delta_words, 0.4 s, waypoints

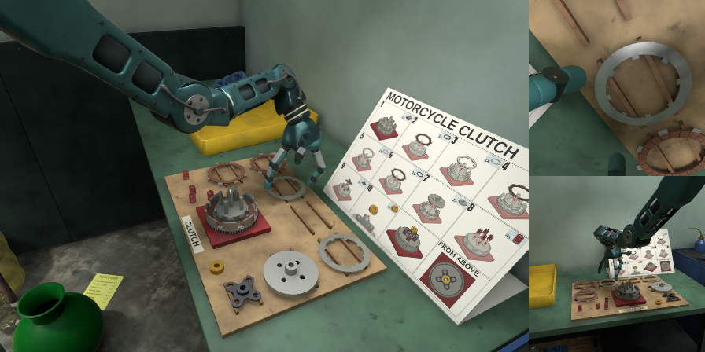R 91 472 703, -1 100 -1, -82 0 58, 120, tips 0 -36 151, 73 42 152, -73 42 152. Base. Camera 546, 1 56 83, 100 -1 0

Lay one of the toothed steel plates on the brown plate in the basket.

R right 2 down 45 away 3 tipaway 0 open 1t500500500i500500500m500500499
